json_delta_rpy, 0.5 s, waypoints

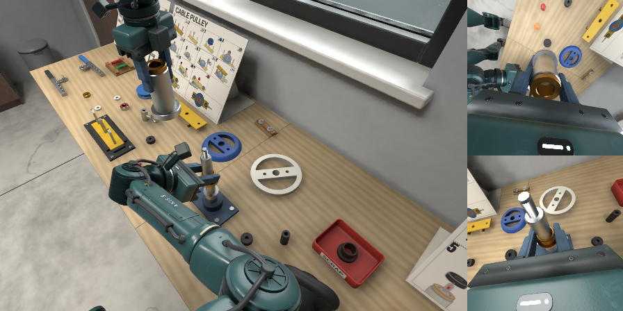R 511 3 144, 81 -13 -58, -18 -98 -2, 33. L 534 143 337, -1 0 -100, 100 9 -1, 50. Base. Camera 242 -299 654, 51 42 -75, 61 -79 -3

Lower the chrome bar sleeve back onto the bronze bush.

{"right": {"position": {"x": 0.4, "y": -2.0, "z": -42.8}, "rotation": {"roll": 0.3, "pitch": -0.2, "yaw": 0.2}, "grip": 0.22}, "left": {"position": {"x": -0.1, "y": -0.5, "z": 3.7}, "rotation": {"roll": 0.2, "pitch": -0.1, "yaw": 0.0}, "grip": 0.35}, "base": {"forward": -0.3, "left": 0.3, "turn_left": 0.0}}
